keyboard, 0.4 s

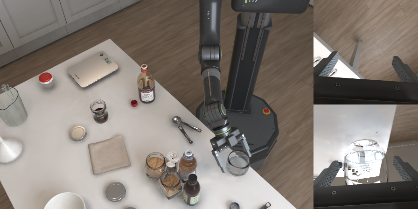R 246 1118 628, 38 71 -60, 84 0 54, 110. L 566 973 568, 0 100 0, 99 0 -13, 110. Camera 1168, -4 77 63, 100 5 0

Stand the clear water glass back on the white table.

R> a23 r47 w36
